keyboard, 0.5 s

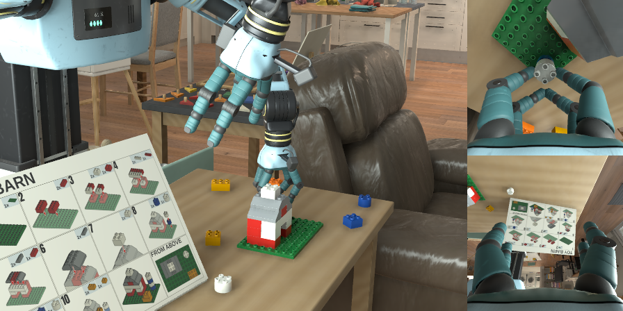R -9 245 939, -35 92 17, -43 0 -90, 112, tips 19 -66 131, 19 66 131, -19 66 131, -19 -66 131. L 104 574 1479, 1 100 0, -94 1 -34, 25, tips 18 20 129, 19 -21 130, -19 -5 126, -19 5 126. Base. Camera 626, 0 30 95, 100 -1 0

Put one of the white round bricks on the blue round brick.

L> f8 x15
